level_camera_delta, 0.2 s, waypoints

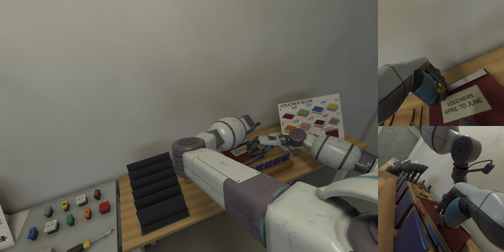R 301 757 799, -57 81 13, -79 -58 18, 4, tips 21 47 152, 33 71 155, 9 72 154. L 191 752 880, -3 100 0, 53 1 -85, 12, tips 22 -38 152, 35 -70 155, 8 -71 154. Base. Camera 822, -6 55 83, 99 10 0

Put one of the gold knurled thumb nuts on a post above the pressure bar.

R499505501500500500509t499491502i501500501m500500500 L501506499499540498488t504474491i496518493m500514493 B500500500
